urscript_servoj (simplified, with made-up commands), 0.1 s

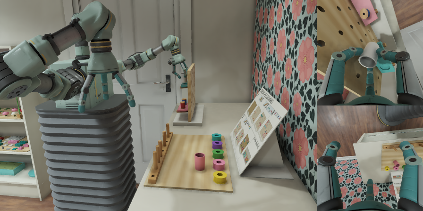R joints 144 77 -107 118 -128 155 104, 304 -409 351, 0 0 -100, 57 82 0, 142, tips 0 -82 147, 71 41 147, -71 41 147. L joints 84 84 -58 90 131 -124 48, 430 580 277, 29 -1 -96, -96 1 -29, 36, tips 0 25 146, 23 -14 145, -23 -13 146. Torso joints 397. Base. Camera 609 -1083 530, -20 94 -26, 98 20 -5
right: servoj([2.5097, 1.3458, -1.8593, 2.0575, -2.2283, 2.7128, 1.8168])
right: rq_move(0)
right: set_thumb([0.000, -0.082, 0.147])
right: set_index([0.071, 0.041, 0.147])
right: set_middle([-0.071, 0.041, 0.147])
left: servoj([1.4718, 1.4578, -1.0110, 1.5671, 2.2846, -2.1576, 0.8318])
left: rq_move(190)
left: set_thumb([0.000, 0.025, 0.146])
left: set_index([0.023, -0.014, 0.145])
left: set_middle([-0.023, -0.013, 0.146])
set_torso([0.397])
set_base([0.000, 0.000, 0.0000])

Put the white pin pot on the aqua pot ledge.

right: servoj([2.5110, 1.3463, -1.8603, 2.0579, -2.2294, 2.7139, 1.8156])
left: servoj([1.4627, 1.4288, -0.9903, 1.3927, 2.2273, -2.1552, 0.6896])
left: rq_move(216)
left: set_thumb([0.000, 0.015, 0.142])
left: set_index([0.007, -0.005, 0.139])
left: set_middle([-0.007, -0.006, 0.139])
set_base([0.000, 0.000, 0.0003])
